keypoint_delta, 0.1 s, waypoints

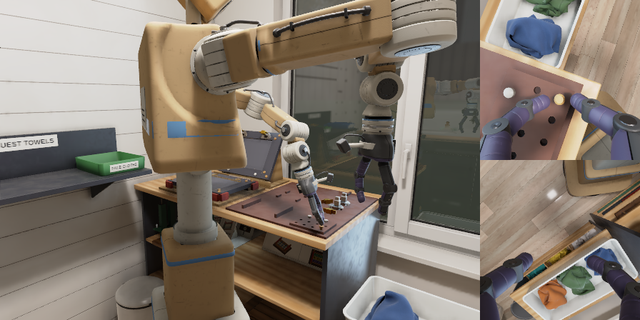R 282 219 650, 0 100 0, -17 0 99, 61, tips 0 -39 146, 0 38 147. L 267 393 994, 36 93 -12, -31 0 -95, 22, tips 0 20 146, 0 -19 146. Base. Camera 1310, 0 19 98, 100 0 0

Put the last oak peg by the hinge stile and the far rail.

R500500501499500504500500495t500500500i500500500 L501505500498501496500501505t500500500i500500500 B500500500
